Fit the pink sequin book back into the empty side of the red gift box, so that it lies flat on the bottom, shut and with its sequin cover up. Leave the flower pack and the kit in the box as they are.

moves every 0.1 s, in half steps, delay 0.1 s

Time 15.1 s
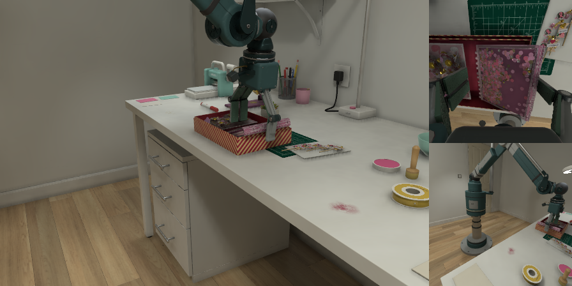C519 R527579517490598519547521414157e426414436

R503466496535500519500
R505470495535500519500
R503472492535500519500
R503474494535500519500
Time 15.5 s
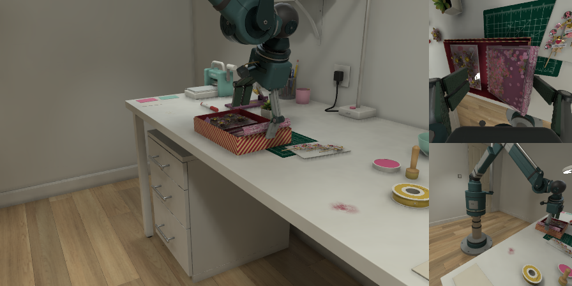C519 R528572517479590539543544421157e431414427

R505474493534500519500
R503474494532500519500
R500474498526500514500
R497474506521498511500
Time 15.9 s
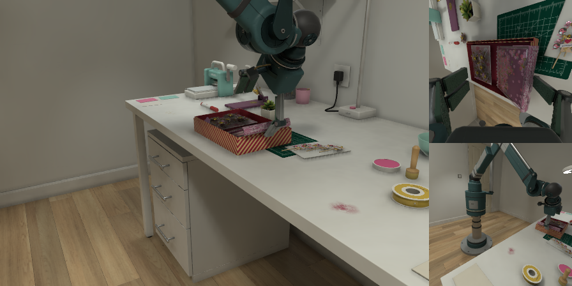C519 R528566516468574559535567435157e437417421

R494474513513498508500
R493480517
R489486519
R489498517
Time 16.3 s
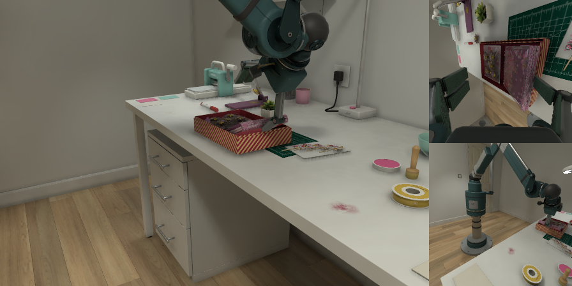C519 R527561518465569563534572439157e437417421

R489508517
R491518517
R494522515496500497500
R492522515491500495500
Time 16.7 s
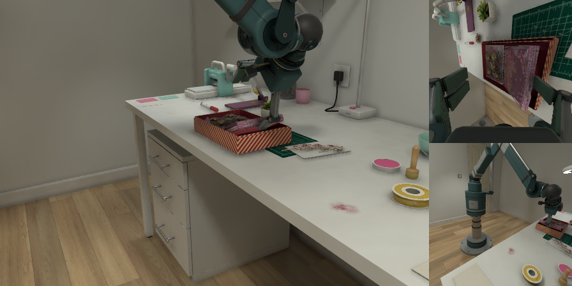C519 R525564522465570563534572439157e436418423

R492522515485500492500
R494522513481500489500
R494520511478500487500
R493522509474500486500
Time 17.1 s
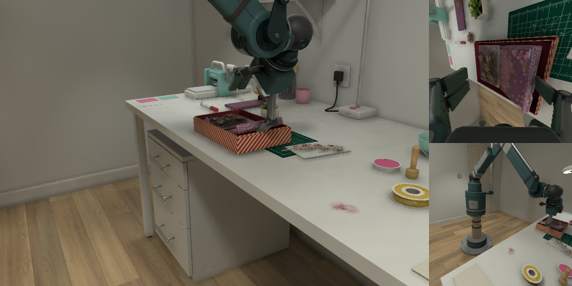C519 R523569525470578554538562431157e433416428

R493524509472500486500
R497524508472502484500
R497524506472502484500
R497522504474500484500
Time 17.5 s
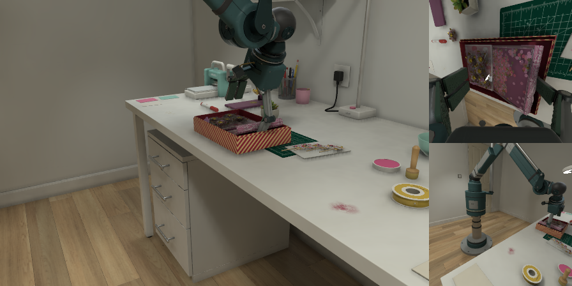C519 R522575527481592535544540419157e428414435

R499520504476500486500
R500518502479500489500
R500516500483500489500
R500514500485500492500
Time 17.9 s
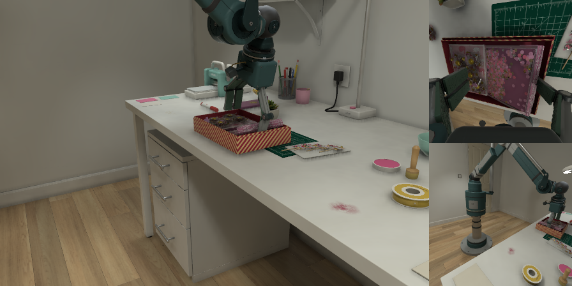C519 R522579527489597520547523415157e424415440

R500510500487500492500
R500506498489500494500
R500498498492500497500
R502492498496500497500
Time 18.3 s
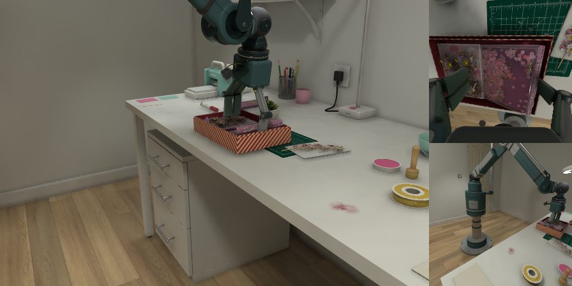C519 R522580527493599513548515413157e423415443

R500490498
R500494498
hold
hold
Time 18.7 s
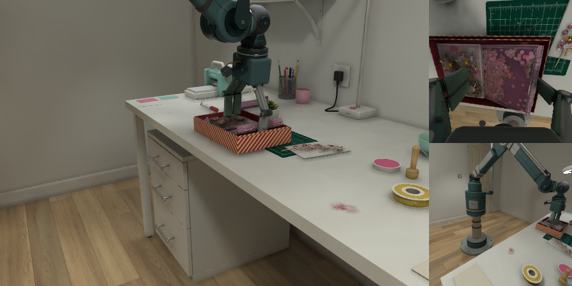C519 R522579526493599512548514413157e422414443

hold
hold
hold
R502500500
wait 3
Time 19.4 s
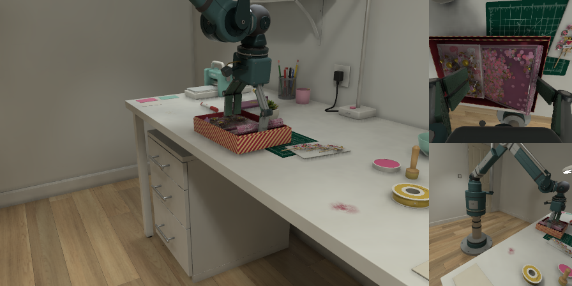C519 R522579526493599512548514413157e423414443

R500496500498500500500
R500492500494500497500
R500490500493500495500
R500490500494500497500
R500492500494500497500
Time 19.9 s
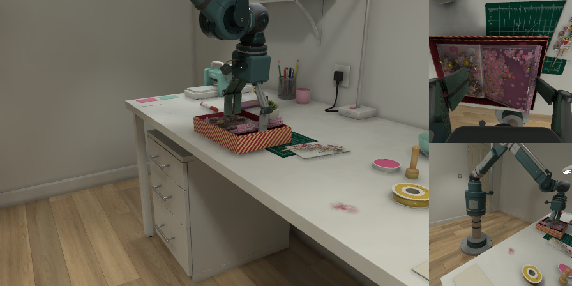C519 R523577526495600508548510413157e421414444

R500496500494500497500
R500498498
R503500494498500498500
R503500492
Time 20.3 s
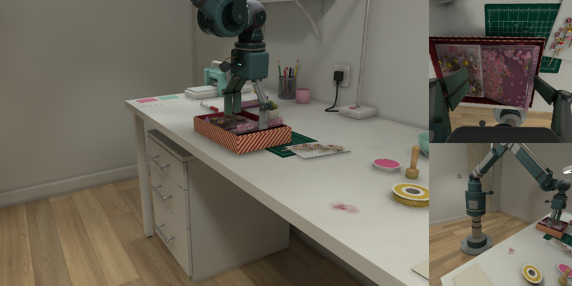C519 R523576526497600506548506413157e420413444

R503500490
hold
R502500498
hold
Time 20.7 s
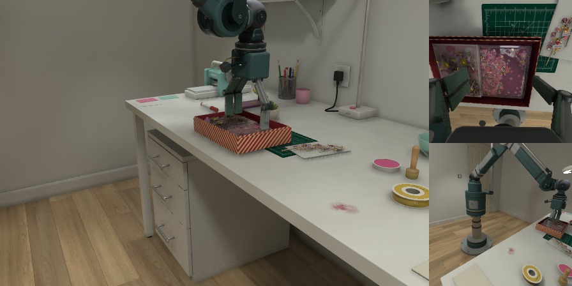C519 R523576525497600506548506413157e421413444

R500500500
R496498499
R487488492496500499500
R474476482494500497500
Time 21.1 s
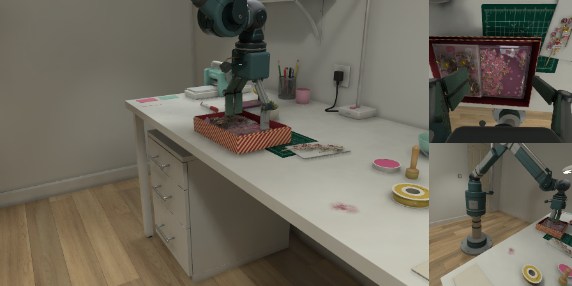C519 R523576524497600505548506413157e420412443

R448474470494498497500
R423480458
R412482452
R410484450
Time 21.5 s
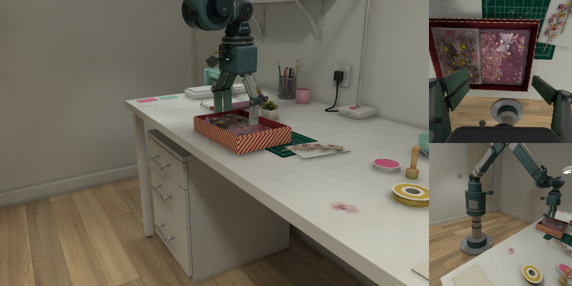C519 R510571517500600503549503413157e410399439

R410484452
R416484455
R433488464
R453494475
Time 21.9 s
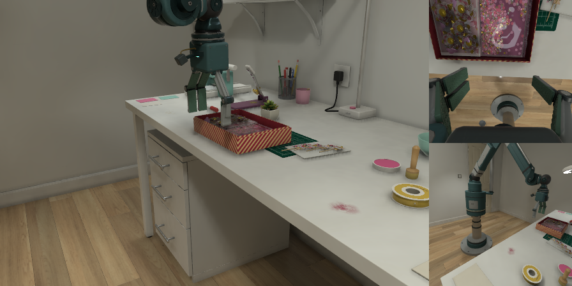C519 R490567505501600503549503413157e400387433

R474496486
R487498494
hold
R498500500
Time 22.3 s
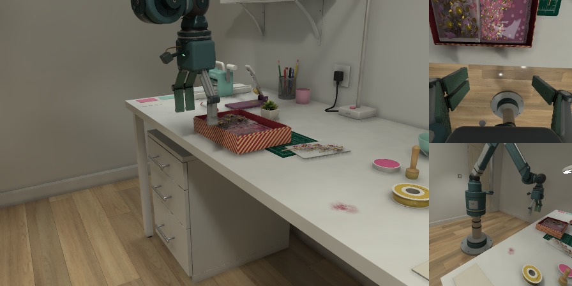C519 R486567503499600502549502413157e399385432

hold
R500500500
hold
hold
